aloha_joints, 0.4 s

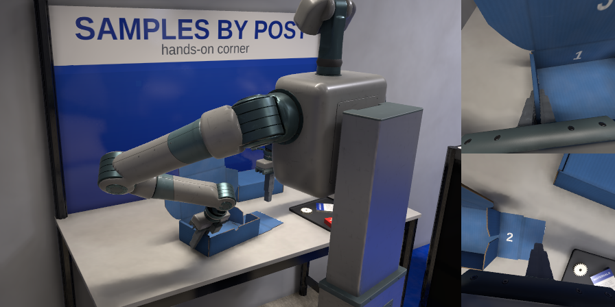R joints 81 51 -114 120 67 -65 74, 471 -261 888, 1 3 -100, 2 -100 -3, 0. L joints 64 28 -121 127 15 -88 118, 454 120 827, 53 2 -85, 2 -100 -1, 9. Torso joints 835. Base. Camera -625 965 1589, 70 -65 -30, -67 -74 3
[1.119, 0.495, -2.115, 2.219, 0.255, -1.541, 2.059, 0.07, 1.411, 0.896, -1.987, 2.103, 1.176, -1.132, 1.288, 0.00, 0.835, 0.000, 0.000, 0.000]

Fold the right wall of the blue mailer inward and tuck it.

[1.119, 0.496, -2.116, 2.220, 0.251, -1.539, 2.061, 0.05, 1.342, 0.916, -2.035, 2.003, 1.118, -1.053, 1.227, 0.00, 0.835, 0.000, 0.000, 0.000]
